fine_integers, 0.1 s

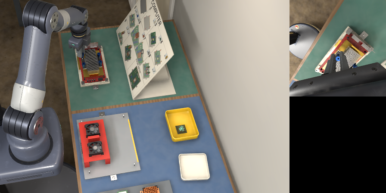R 301 424 887, 0 0 -100, 58 81 0, 14. Base. Camera 236 -845 2269, 17 57 -80, 98 -21 6
30146,42410,88694,-9570,-29900,33,1386,0,0,0

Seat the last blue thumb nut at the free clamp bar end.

30080,42392,88527,-9594,-29893,43,1004,-3,-1,0
